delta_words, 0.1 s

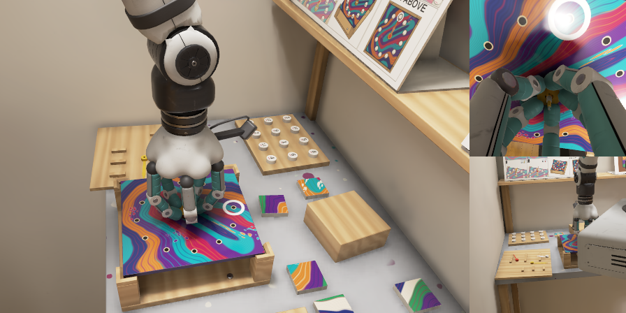R -52 431 449, 0 100 0, -46 0 -89, 19, tips 0 -17 146, 14 -12 146, 16 10 146, -6 16 145, -16 2 145. Base. Camera 510, 3 59 80, 100 -5 0

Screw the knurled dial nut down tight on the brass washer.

R near 1 cw 14 close 15t500517490i481522484m475488484r506475485l525490487 B500500500
